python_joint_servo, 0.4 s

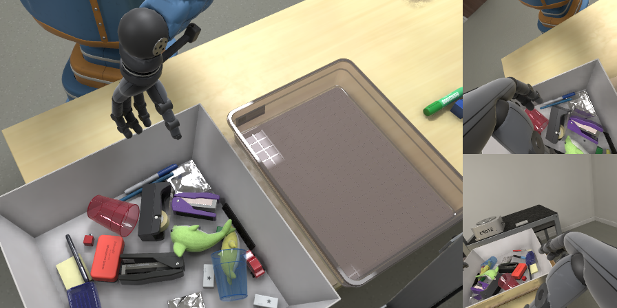R joints 76 36 -46 110 -108 59 -112, 575 -27 276, -12 79 -59, 98 20 6, 96, tips 17 -13 122, 29 106 124, 6 107 125, -18 107 121. L joints -26 134 40 91 -50 76 88, 557 360 246, 33 40 -85, 34 80 50, 82, tips 17 2 124, 28 -96 125, 6 -96 125, -17 -97 121. Torso joints 221. Camera 1028 590 998, -51 -10 -85, -23 97 3
right.servo_j([1.333, 0.628, -0.795, 1.924, -1.880, 1.029, -1.949])
right.gripper.move(0.096)
right.move_thumb(0.017, -0.013, 0.122)
right.move_index(0.029, 0.106, 0.124)
right.move_middle(0.006, 0.107, 0.125)
right.move_ring(-0.018, 0.107, 0.121)
left.servo_j([-0.458, 2.337, 0.693, 1.581, -0.876, 1.325, 1.541])
left.gripper.move(0.082)
left.move_thumb(0.017, 0.002, 0.124)
left.move_index(0.028, -0.096, 0.125)
left.move_middle(0.006, -0.096, 0.125)
left.move_ring(-0.017, -0.097, 0.121)
torso.move(0.221)

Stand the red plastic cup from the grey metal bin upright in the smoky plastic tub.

right.servo_j([1.330, 0.628, -0.795, 1.923, -1.880, 1.027, -1.951])
left.servo_j([-0.516, 2.274, 0.714, 1.556, -0.799, 1.194, 1.702])
left.move_thumb(0.017, 0.003, 0.123)
left.move_ring(-0.017, -0.096, 0.121)
torso.move(0.222)
